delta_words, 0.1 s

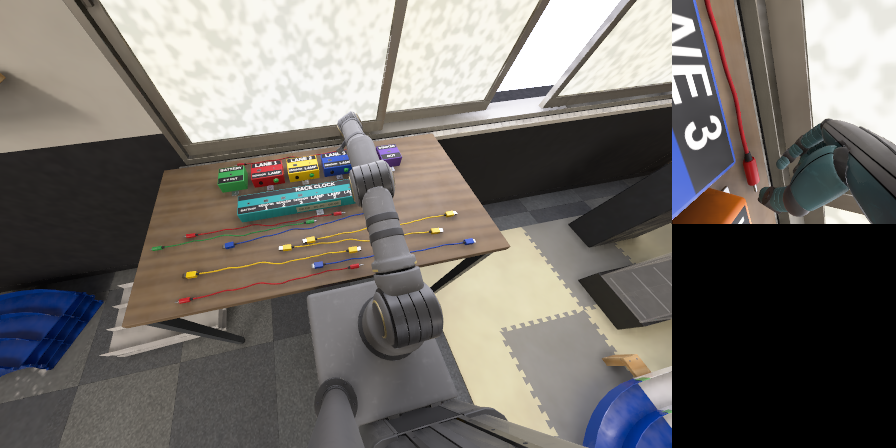R 92 592 765, 52 83 20, -37 0 93, 14, tips 13 20 105, 13 58 105, 5 37 62. Base. Camera 627, 0 85 53, 100 0 0

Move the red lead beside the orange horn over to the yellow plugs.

R left 9 down 19 near 2 cw 3 open 1t500500499i500500500m499500500 B500500500
